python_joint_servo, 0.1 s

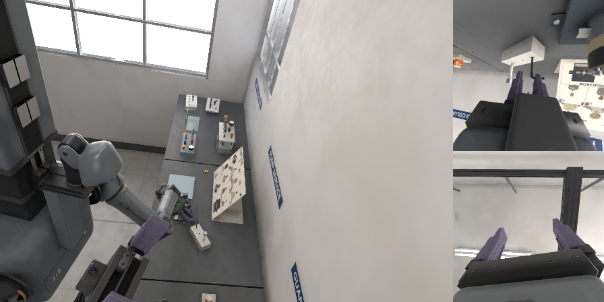R joints 63 0 1 126 -1 -32 -1, 411 -249 1069, 38 0 92, 3 100 -2, 94. L joints 43 -1 106 89 44 -94 22, 342 560 113, 73 -8 -68, 14 99 3, 24. Torso joints 619. Base. Camera 487 -424 1398, -2 79 -62, 97 16 17
right.servo_j([1.102, 0.003, 0.013, 2.197, -0.017, -0.552, -0.024])
right.gripper.move(0.094)
left.servo_j([0.752, -0.025, 1.853, 1.551, 0.772, -1.648, 0.390])
left.gripper.move(0.024)
torso.move(0.619)
base.move(0.000, 0.000, 0.000)

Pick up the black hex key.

right.servo_j([1.100, 0.002, 0.012, 2.198, -0.017, -0.551, -0.025])
left.servo_j([0.534, -0.039, 1.488, 1.520, 0.625, -1.735, 0.671])
